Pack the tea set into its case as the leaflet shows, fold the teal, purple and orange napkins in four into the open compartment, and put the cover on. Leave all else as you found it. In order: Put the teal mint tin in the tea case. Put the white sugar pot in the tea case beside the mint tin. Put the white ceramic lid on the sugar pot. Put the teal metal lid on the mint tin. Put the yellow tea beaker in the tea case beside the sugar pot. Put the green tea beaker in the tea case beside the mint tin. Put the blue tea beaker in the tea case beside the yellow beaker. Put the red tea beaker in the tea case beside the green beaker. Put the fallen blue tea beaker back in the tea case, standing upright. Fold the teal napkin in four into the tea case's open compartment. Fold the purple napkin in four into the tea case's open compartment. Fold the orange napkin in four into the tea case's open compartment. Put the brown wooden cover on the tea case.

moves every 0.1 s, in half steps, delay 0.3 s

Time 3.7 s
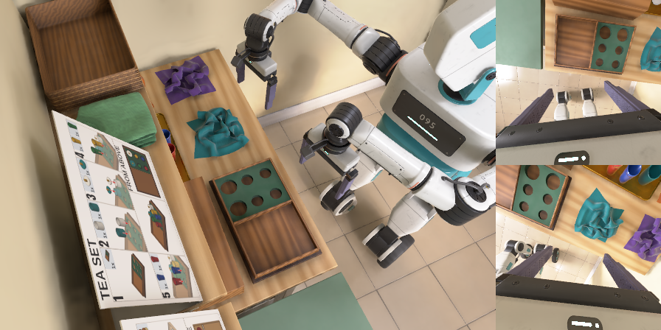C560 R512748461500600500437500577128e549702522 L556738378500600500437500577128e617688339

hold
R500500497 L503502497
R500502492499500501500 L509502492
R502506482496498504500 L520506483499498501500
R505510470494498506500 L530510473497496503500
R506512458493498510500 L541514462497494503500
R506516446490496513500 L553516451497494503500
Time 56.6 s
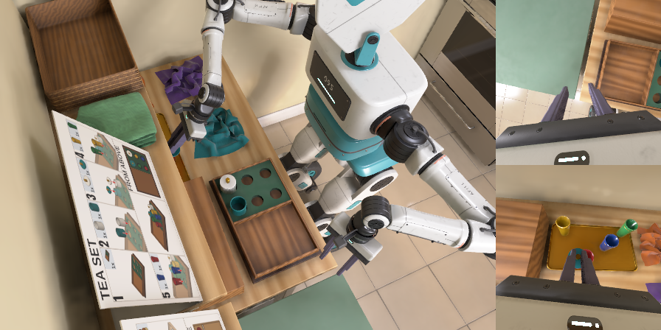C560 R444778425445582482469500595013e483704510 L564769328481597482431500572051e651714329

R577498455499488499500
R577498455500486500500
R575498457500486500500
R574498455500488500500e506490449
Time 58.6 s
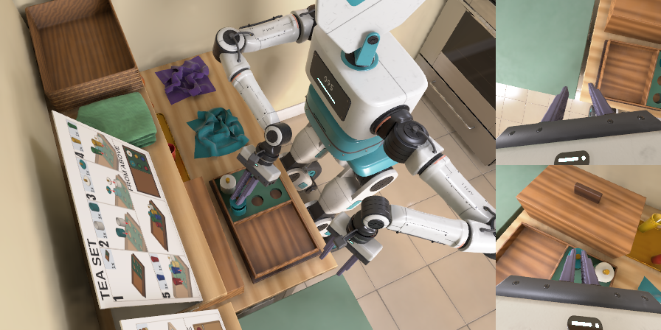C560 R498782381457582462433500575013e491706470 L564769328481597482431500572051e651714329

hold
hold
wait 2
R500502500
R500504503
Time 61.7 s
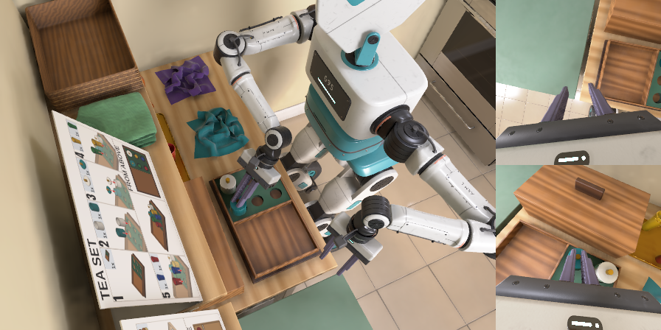C560 R498785380457582462433500575013e492708469 L564769328481597482431500572051e651714329

R500510500
R500512500
R500514500
R500514500
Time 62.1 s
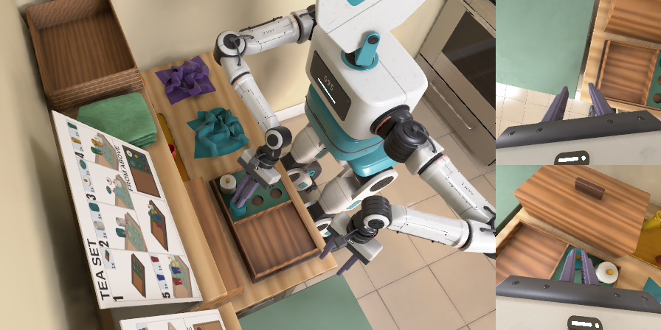C560 R498785380457582462434500575013e492708469 L564769328481597482431500572051e651714329

R501514501
R501516501
hold
R501518501
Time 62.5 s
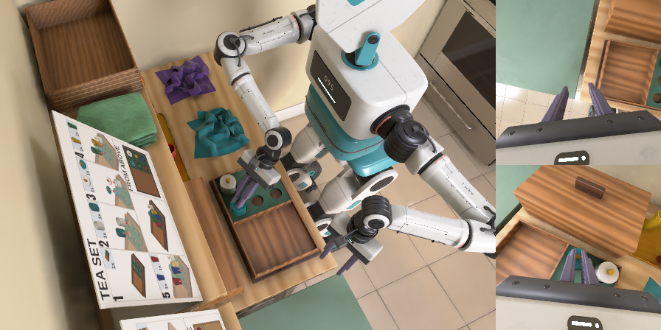C560 R498786380457581461433500575012e492709468 L565769328481597482431500572051e651714329

hold
hold
hold
hold
R501520501
hold
R501518501
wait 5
R501520501
hold
hold
R500508500501500499500
R501516501503500497516
hold
hold
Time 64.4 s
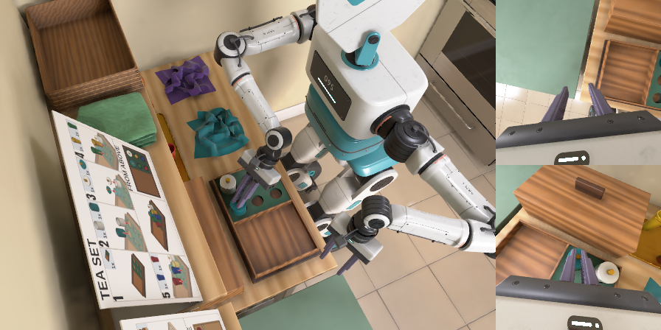C560 R498786380456581461434500575012e492709468 L565769328481597482431500572051e651714329

hold
hold
R500516503
hold
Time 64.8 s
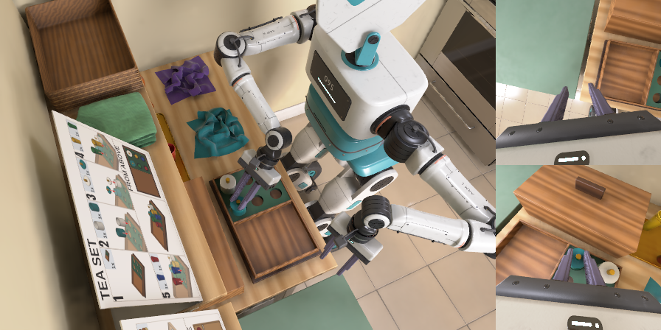C560 R498786380456581461433500575027e492709468 L565769328481597482431500572051e651714329

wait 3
R500514503
R501510504
R503500506
R504490507
R500478511
R496472518500502500500
R486476531499504501500
R476482544499506501503
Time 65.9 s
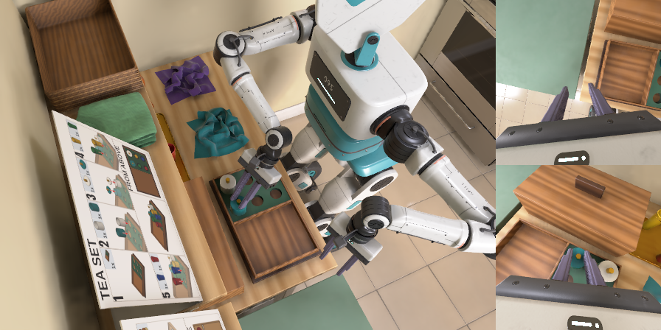C560 R499785381457582462434500575028e491708469 L564769328481597482431500572051e651714329

R464488555500508500500
R454492562500510500513
R446496562500510503500
R440498556499510504511
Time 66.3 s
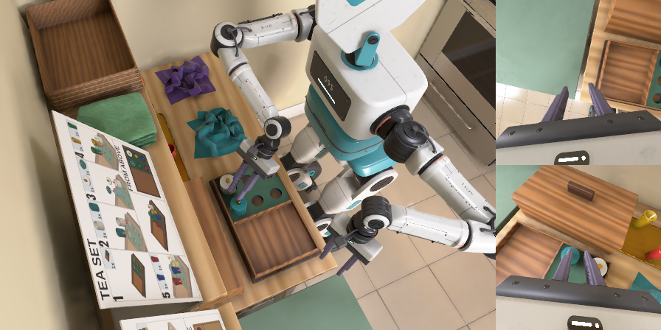C560 R496780387455581462435500576028e489704475 L564769328481597482431500572051e651714329

R433502549499510504500
R427504540499510504509
R420506533499510504500
R416510529497512503506
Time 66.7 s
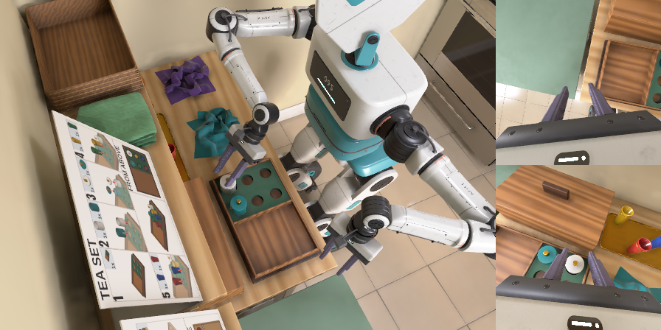C560 R484779400452580465441500581051e485703488 L564769328481597482431500572051e651714329

R413510526496512504500
R414510523497510506500
R416508518497508506500
R421510511499508504500
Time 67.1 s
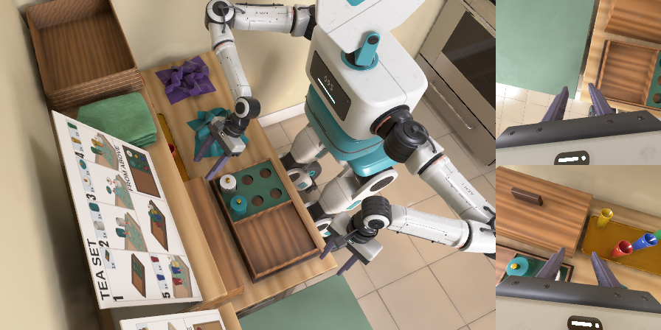C560 R467780408447578468448500585066e483704499 L564769328481597482431500572051e651714329

R424512499500506503500
R427510488
R431510481499502501500
R434512475
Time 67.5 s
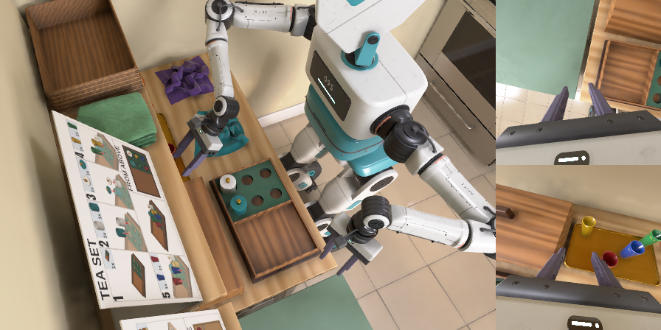C560 R449782412442576470454500589066e483707503 L564769328481597482431500572051e651714329

R439516475
R448516478
R459518481
R466520483
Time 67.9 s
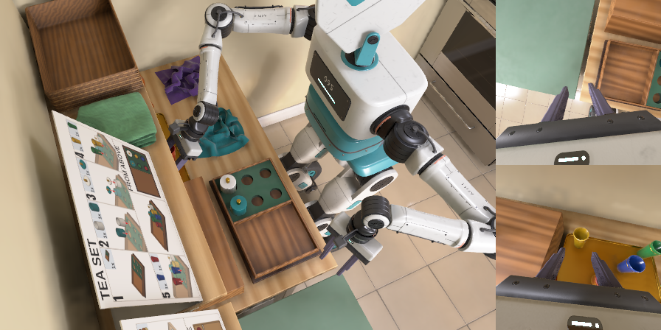C560 R434785409441575471455500589066e483710499 L564769328481597482431500572051e651714329

R473524487
R479524490
R483522491
R486516494
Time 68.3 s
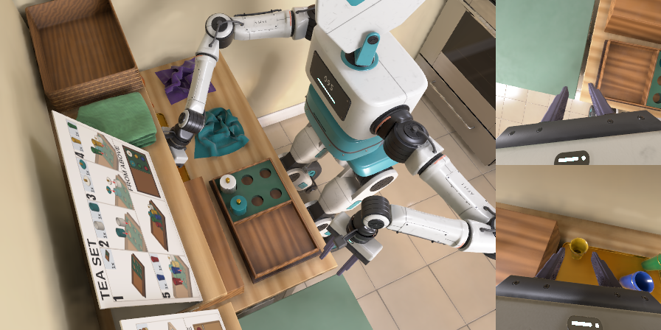C560 R424789404441575471455500589066e484714492 L564769328481597482431500572051e651714329

R492510494
R494508497
hold
hold
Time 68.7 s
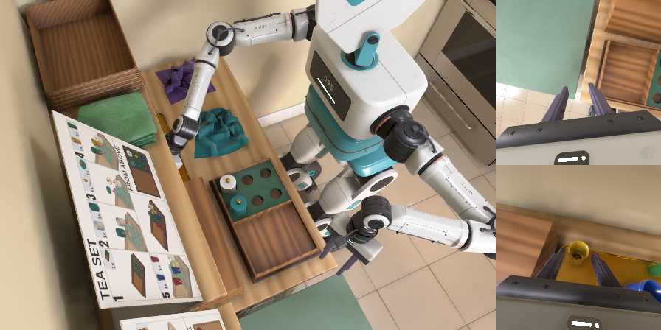C560 R420793403441575471455500589066e484717488 L564769328481597482431500572051e651714329

hold
R500498500500500500496
R499496499499500501494
R497492497
R499490496
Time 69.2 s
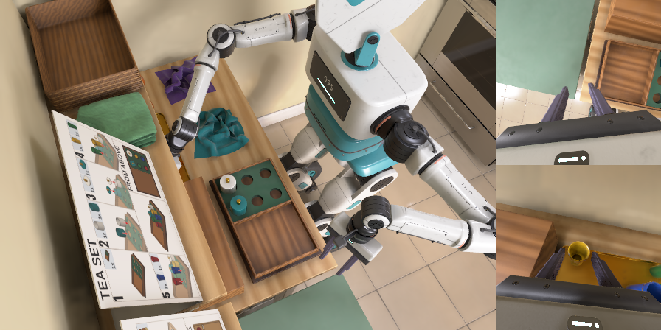C560 R419795402441575471455500589066e485718488 L564769328481597482431500572051e651714329

R500490497499498501500
R499494499
hold
R500500500
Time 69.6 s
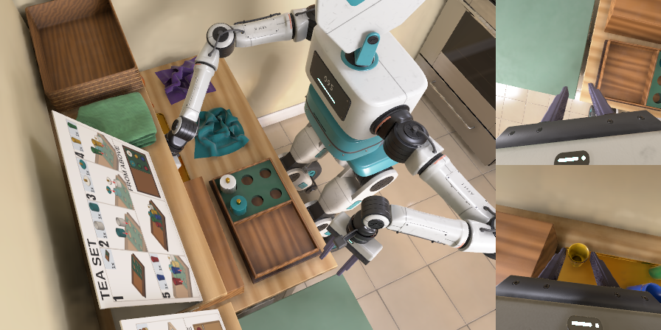C560 R419793402441575470455500589060e485718488 L564769328481597482431500572051e651714329

hold
hold
R500500500500500500480
hold
hold
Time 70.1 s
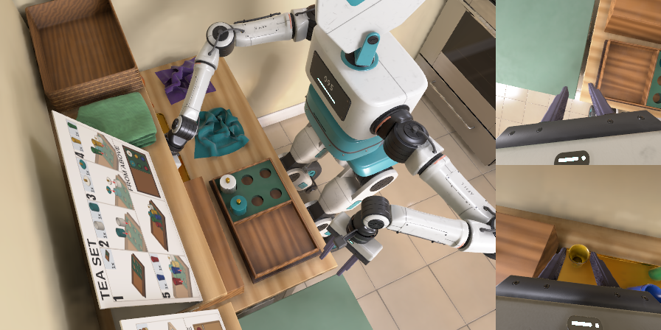C560 R419792401440574469454500589060e484717488 L564769328481597482431500572051e651714329

hold
hold
hold
R500500500500500500493
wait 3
R500498500
R503494500
R506488503
R511484506
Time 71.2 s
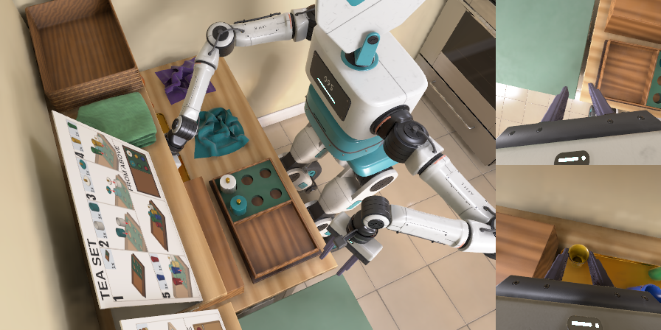C560 R419792401440574469454500589047e484717488 L564769328481597482431500572051e651714329

R520482512
R530480513
R542482520
R552484525
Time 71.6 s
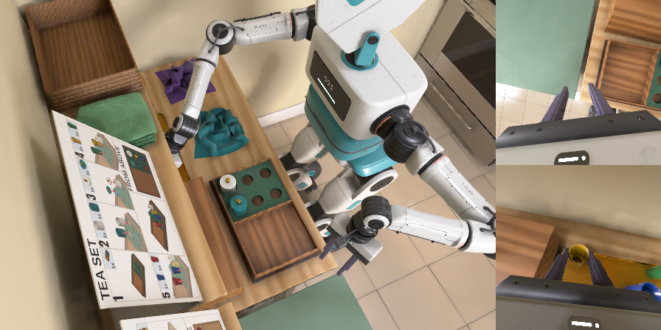C560 R420790402440574469454500589047e484716490 L564769328481597482431500572051e651714329

R556486529
R561490530
R563490530e500478531
R565488532e501478530
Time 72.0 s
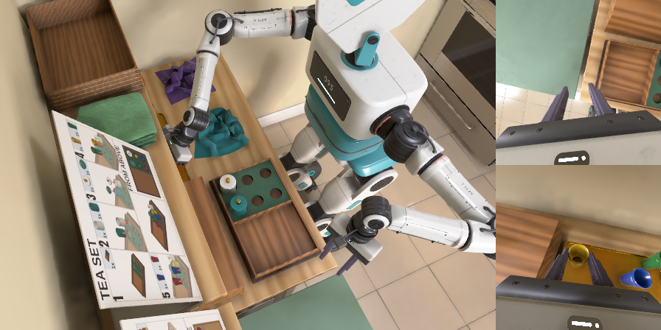C560 R427787405440574469454500589047e483712497 L564769328481597482431500572051e651714329

R568488532e501484527
R573488532501498499500e501490530
R577486530
R579488529501498499500
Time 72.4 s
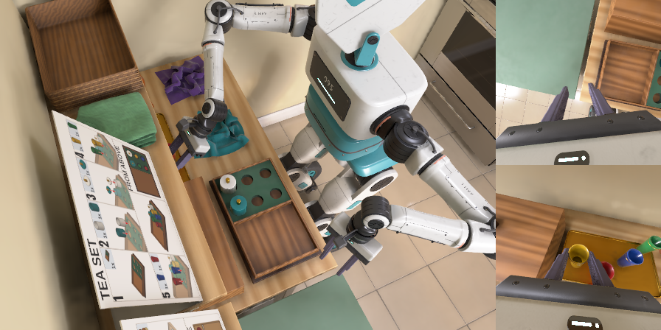C560 R442784413440574469454500589047e483708504 L564769328481597482431500572051e651714329

R580490525500496500500
R585492521500494500500
R586494514500494500500
R586498508501494499500
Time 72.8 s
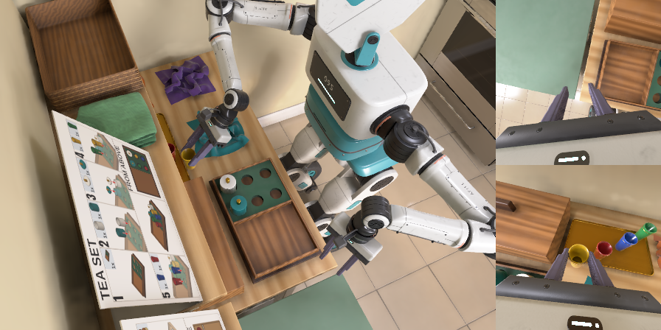C560 R459781419441574468453500588047e483706510 L564769328481597482431500572051e651714329

R586502499503492500500
R585502492500492500500
R578502482500492500500
R570502474500494500500
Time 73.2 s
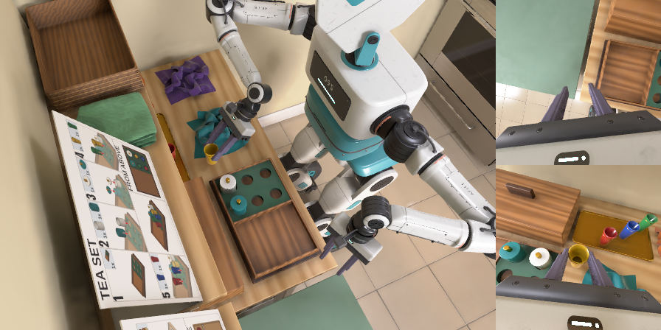C560 R478779423442574465449500586047e483706509 L564769328481597482431500572051e651714329

R558502465501494499500e506502432
R548504458501494499500
R537504455500496500500
R530506459
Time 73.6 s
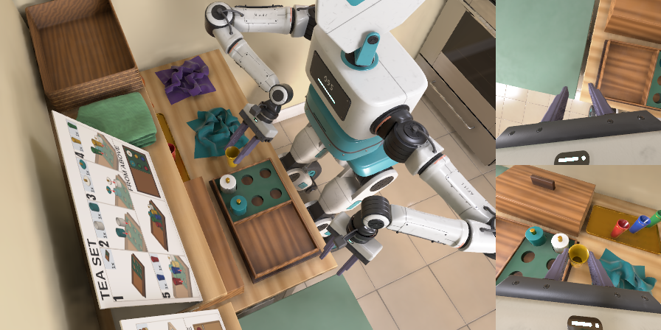C560 R495780419444574462444500583047e483708497 L564769328481597482431500572051e651714329

R522508468499498499500
R514508478
R509506489500498500500
R503504494
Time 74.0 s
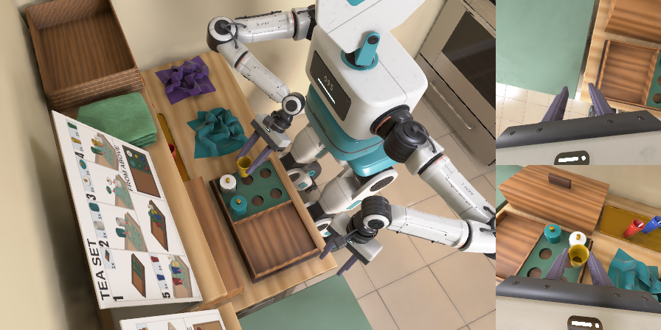C560 R504781410445574461442500582047e486709483 L564769328481597482431500572051e651713329

hold
hold
hold
hold
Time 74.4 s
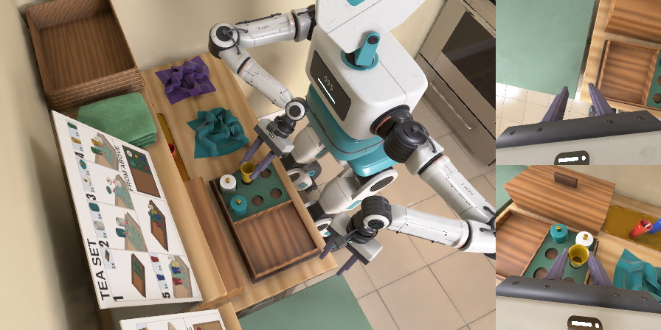C560 R506782407446574461441500581047e487711479 L564769328481597482431500572051e651713329

R500500500
R499504499
R497508500
R499510501
R499510501
R500510500
